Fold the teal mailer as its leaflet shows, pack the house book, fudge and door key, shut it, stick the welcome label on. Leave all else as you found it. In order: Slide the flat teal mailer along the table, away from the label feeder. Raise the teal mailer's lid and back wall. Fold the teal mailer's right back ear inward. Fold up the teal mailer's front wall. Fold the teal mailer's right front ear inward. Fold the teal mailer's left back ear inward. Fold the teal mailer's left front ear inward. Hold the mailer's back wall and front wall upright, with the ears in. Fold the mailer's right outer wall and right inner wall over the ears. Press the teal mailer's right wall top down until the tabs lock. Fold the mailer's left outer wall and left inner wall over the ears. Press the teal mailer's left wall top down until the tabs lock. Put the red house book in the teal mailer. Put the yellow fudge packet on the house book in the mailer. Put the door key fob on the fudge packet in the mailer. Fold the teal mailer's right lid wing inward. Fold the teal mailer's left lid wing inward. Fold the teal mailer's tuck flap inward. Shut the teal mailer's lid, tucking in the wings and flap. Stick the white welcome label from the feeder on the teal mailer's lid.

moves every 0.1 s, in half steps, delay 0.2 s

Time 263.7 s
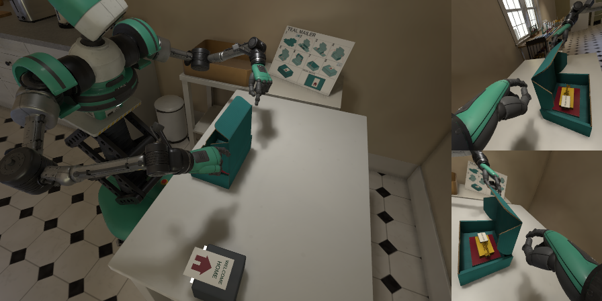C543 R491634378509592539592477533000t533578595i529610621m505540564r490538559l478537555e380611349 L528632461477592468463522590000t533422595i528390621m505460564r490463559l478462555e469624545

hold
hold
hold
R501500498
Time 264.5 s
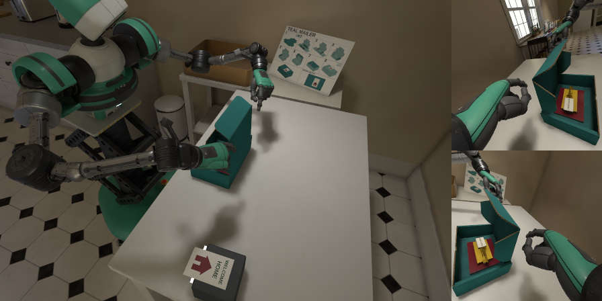C543 R493633379509591539592478532000t533578595i529610621m505540564r490538559l478537555e385609351 L529634459477592467462522590000t533422595i528390621m505460564r490463559l478462555e470625542

hold
Lt500507508i499500501m500501504r500500501
Lt497528524i497502502m500500523r500504511l501502503
Lt491557531i494503503m499474553r499490546l502503526
Lt487571521i494504502m499441554r498453561l498480550
Lt485562505m499443534r498435547l493440544
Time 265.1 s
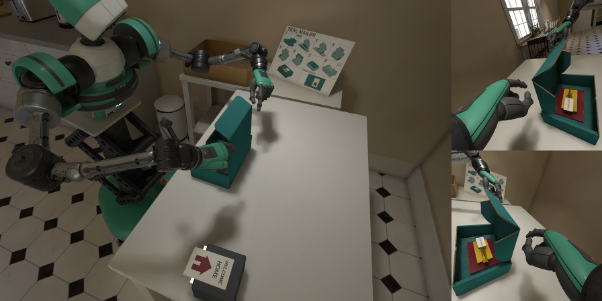C543 R493633379509591539592478532000t533578595i529610621m505540564r490538559l478537555e385610351 L529634459477592467462522590000t531438612i526391622m505462580r490466567l479464557e470625542

Lt490538496m500464508r499442516l493434519
Lm500482499l498459498
Lm500490499r500488498l499483494
Ll500493497
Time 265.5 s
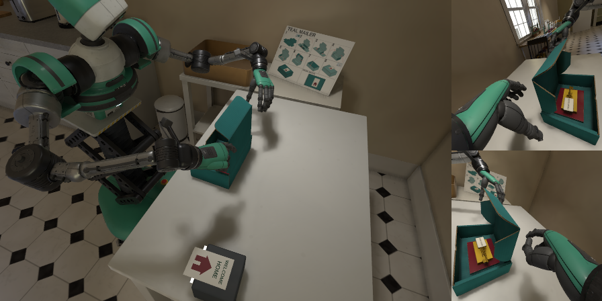C543 R493633379509591539592478532000t533578595i529610621m505540564r490538559l478537555e385610351 L529634459477592468462522590096t516509624i521394624m504402626r488401623l472406607e470625542

Rt500499502m500500501
Rt499487514i498499501m500498510r500499503
Rt494459529i495498502m500508537r500498525l501496512
Rt489432529i493497503m499536556r498521554l500504538
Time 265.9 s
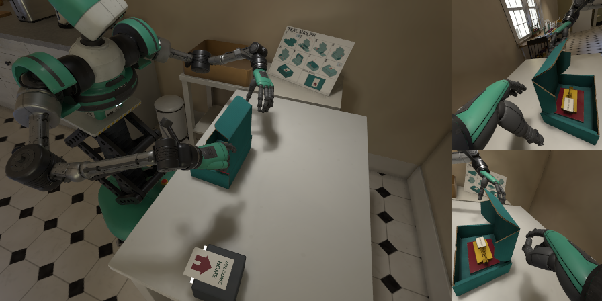C543 R493633379509591539592478532000t533577596i529610621m505540564r490537559l478537555e385610351 L529634459477592467462522590096t515512623i521394624m504394625r488394622l472396602e470625542

Rt487433515i494496502m498559547r497555557l496536552
Rt487448499i497497501m499551522r498565534l488565534
Rm500528504l495561508
R500498500m500516499r500519498l502530495
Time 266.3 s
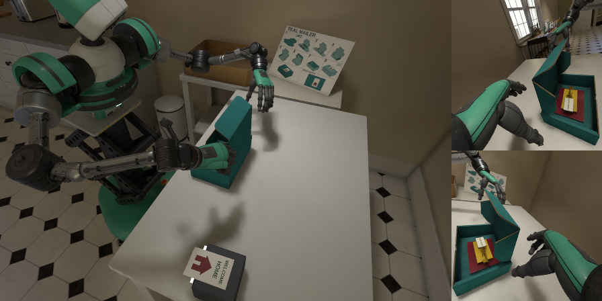C543 R493633379509591539592478532073t521506628i521606624m504583625r488571621l471553605e385610351 L529634459477592467462522590096t515512623i521394624m504394625r488394622l472396602e470625542

Rm500509500r500510498l502511495
Rl501505497
hold
Rr500501500
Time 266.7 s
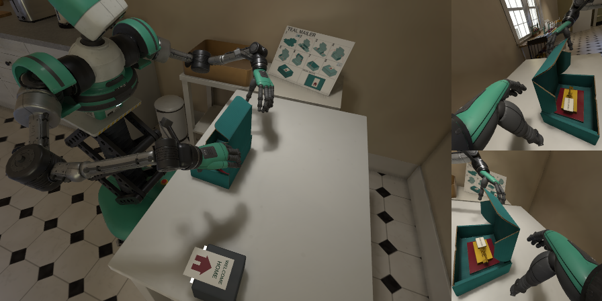C543 R493633379509591539592478532096t515488623i521605624m504606625r488605622l472602604e385609351 L529634459477592467462522590096t515512623i521394624m504394625r488394622l472396602e470625542

hold
Rt500504501i500499501r500499500l499500500 Lt500497501i500502501m500501500
R504498508500500503500t500510502i500489502m500494500r500493500l500494503 L500500494500500503500t500489501i500511501m500506500r500506499l500504502
R512498520504500508500t500514501i500484501m500488500r500488500l500490505 L500500482504500508500t500484501i500516501m500512500r500511499l500508504
R518498528504500508500t500513500i500487500m500489500r500488500l500489504 L496498471504500508500t500487500i500513500m500512500r500511500l500507504
R518500531t500510500i500491500m500489500r500488500l500492502 L491498467t500488500i500510500m500512500r500512500l500505503
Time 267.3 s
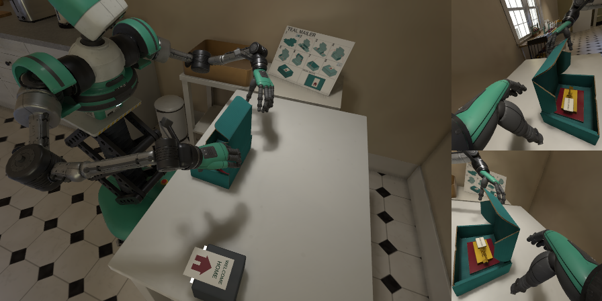C543 R494633380508592539592478532096t515492624i521602625m504605626r488604621l472598605e385609351 L529634459476592468462522590096t515508624i521398625m504396625r488396622l472397603e470625541

R516498531t500504500i500495500m500488500r500489500 L487500468t500494500m500512500r500512500l501507503
R513498532t500505500i500495500m500494500r500495500l500498500 L485498472t500495500i500505500m500505500r500505500l501510503
R510498529t500504500m500495500r500496500 L486496473m500504500r500504500
R509500526t500506500i500498500m500499500 L488498474t500495500i500502500m499500500
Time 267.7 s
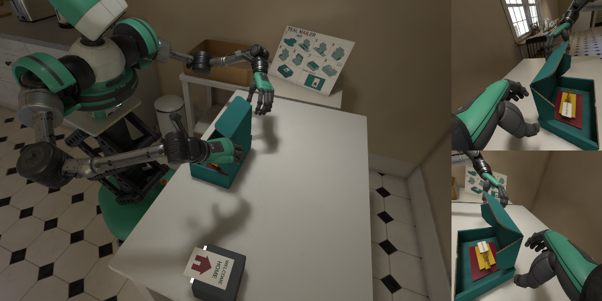C543 R497633386504591541593481532066t515506625i521586626m504589626r488588621l473587609e390609353 L527634452473591469461519590064t515492624i521414625m504412625r488412622l472406607e472625537

R511498525t501518498i500491499m500495499 L489500475t500499500i500501500m500502500
R510498522t500503500i500497500m500498500 L490500478
R508498525t500495500i500502500 L488500480
R505500525m500501500 L485498480
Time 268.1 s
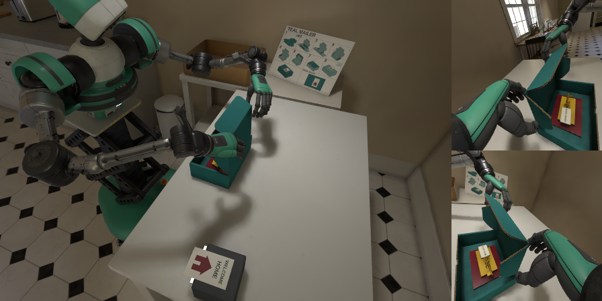C543 R499633391505591541593481532052t515515624i521581625m504584625r488584621l473586609e393609354 L525634447473591469461519590057t515488624i521417625m504415625r488416622l473414610e472626535

R502500523 L484500482
R499500520e503494500 L486500486
R496500517 L485500490
R493500515500500494500 L483500496498500496500
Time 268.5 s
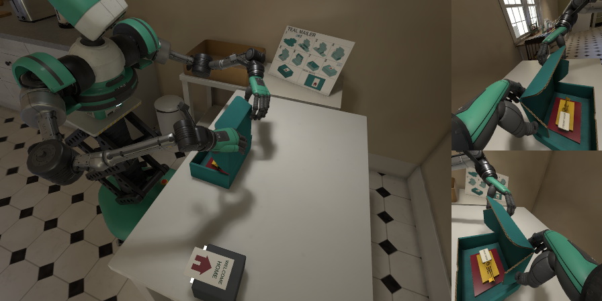C543 R500633396505591541593481532057t515511624i521583625m504583625r488584621l473586609e394610355 L522634443473591469461519590058t515489624i521417625m504416625r488416622l473414610e472626533

R484502513496500489500 L479502503496498492500
R478502513493500486500 L477502509493498486500
R471504512491500482500 L471506512491500482500
R467508514490500478500t500501500 L469508516490500478500t501500500i500499500
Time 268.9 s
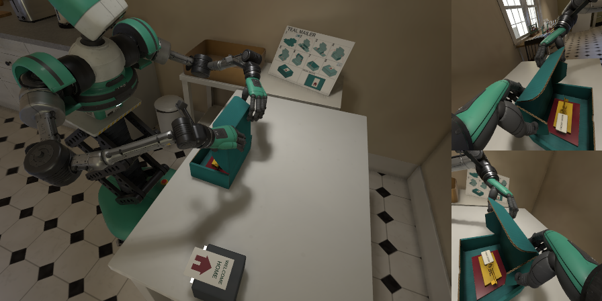C543 R499633399508591540592478532058t515510624i521583625m504583625r488584621l473586609e392610354 L519634442476591468461521590058t515490624i521417625m504416625r488416622l473414610e470628535

R462514518488500474500 L465514517488500474500
R459516518488500471500 L460518519486500470500e455514566
R458522519487498468500 L458522519487500468500i500501500
R458526519486498467500 L459524518487500468500
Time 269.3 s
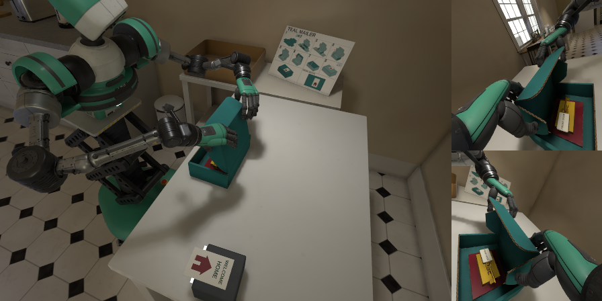C543 R494635401522592533588467534058t515510624i521584625m504583625r488584621l473586609e383611351 L513636444490592461465533588059t515490624i521416625m504416625r488416622l473414610e464632545

R460528519486500467500 L460530516487500468500i500502500
R462530518486500470500i500498500 L463534516484500469500i500502500
R465536517486498470500 L467538514484502469500
R469538516486498470500 L468540513487502468500t500500501i500502500
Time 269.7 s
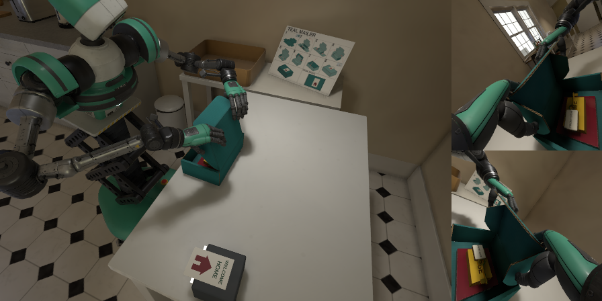C543 R486639405543587524579451538058t515510624i521584625m504583625r488584621l473586609e370614348 L506640448510587453474548584059t515490624i521416625m504416625r488416622l473414610e453634558

R472542515486500467500 L471542512487500468500
R473544514486500467500i501498500 L473544511486500467500
R478540510488500474500 L479540509488500474500t500499500
R488528505491500482500t501500500 L488528505491500482500t500496500i500503500m500501500r500505500l500504500
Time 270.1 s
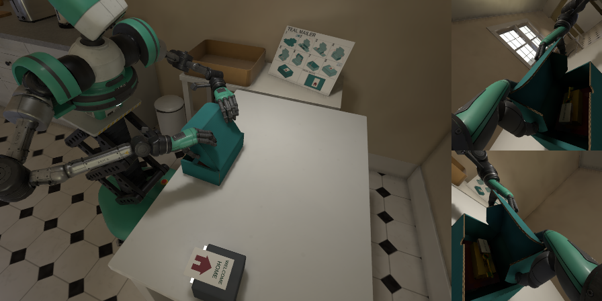C543 R480646408561578516566439543058t515510624i521584625m504583625r488584621l473586609e360621350 L500647450529578444487561578059t515490625i521416625m504416625r488416622l473414610e442635567

R496518502495500491500i501498501 L496516502495500491500t501491499i500505500m500503500r500506500l500506500e489502504
L500508500t502486499i500508500m500504500
Lt501490499i500506500
Li500507499m500505499r499504500l500504500
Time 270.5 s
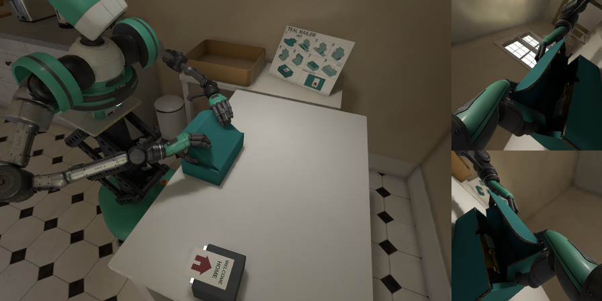C543 R477652409571569512557433547058t515510624i521584625m504583625r488584621l473586609e353630354 L497653451539569439496567574056t515488625i521418625m504417625r488420622l473418610e435637570

Ri499498500 Lt500499500i500506500r499507500l500506500
Lm500504500r500506500l500506500
R501498498t499497500i499501499m500503500r500503500l500503500 L502498501502500501500t500501500i500504500m500501500r500502500l500502500
R502486488504500508500t500496500i500503499m500504500r500504500l501502500 L511488509506500508500t500499500i500501500m500499500r500498500l500498500
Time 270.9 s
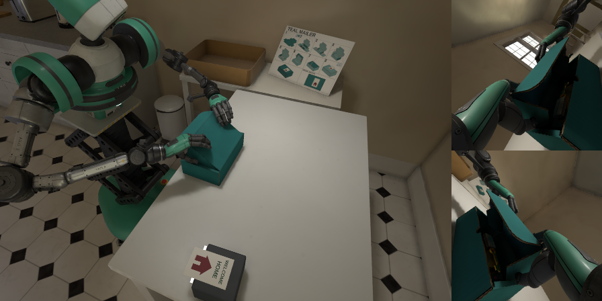C543 R477652409571569512557433547058t515510624i522583626m504583625r488584621l473586609e353631355 L497653451540569439496568574044t515480624i521421625m504423625r487425622l473423610e435636570

R505472475507500516500i500504499 L521474512509500518500t500499500i500499500m500497500r500495500l500496500
R514460468511500525500i500503500l500502500 L532462511511500525500t500501500i500498500m500497500r500495500l500495500
R521456466514500530500 L536456507512500529500t500502500i500498500m500497500r500496500l500496500
R528452463516502534500e543414474 L543452505514500533500t500503500i500498500m500497500r500496500l500496500
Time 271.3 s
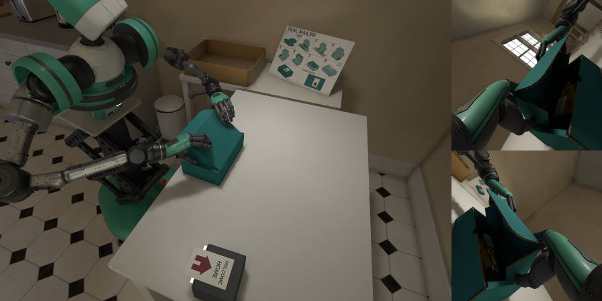C543 R477650407568572514560435546064t515507624i521585625m504587625r488587621l473588609e355625351 L499651453535573441493565576045t515481624i520419626m504423625r487425622l473424610e438633571

R532454459516502534500 L549454504516500534500t500508500i500495499m500494500r500493500l500495500
R530458458514500533500 L553458508514500533500t500510500i500493499m500493500r500491500l500492500
R527460447514500530500 L557462516512500529500i500496500
R515468432511500525500 L561470536509500523500t500505500i501500501l500496499
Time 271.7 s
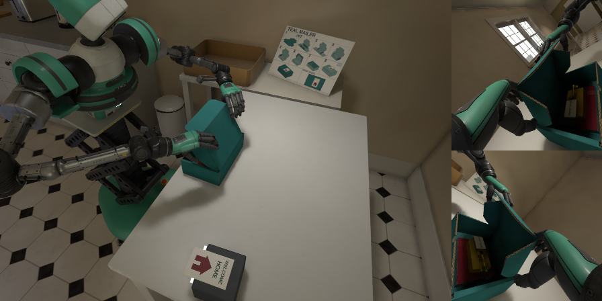C543 R482642400550584521574446540066t515506624i521587625m504587625r488588621l473590609e363608346 L507643454518584449479554582053t515485624i520416625m504418625r487419622l473418610e449629567

R506474424509500518500 L561476546509500518500
R501484446505500509500 L540484536505500509500i500501500
hold
R500498497
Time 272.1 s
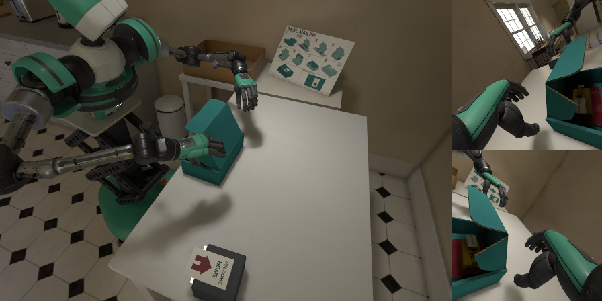C543 R485636387534590527583457536066t515506624i521587625m504587625r488588621l473590609e367605346 L519637460502590456471543585065t515493624i521413626m504413625r487413622l473413610e457627561

L500500500
B499500500
B492500506
B481500514
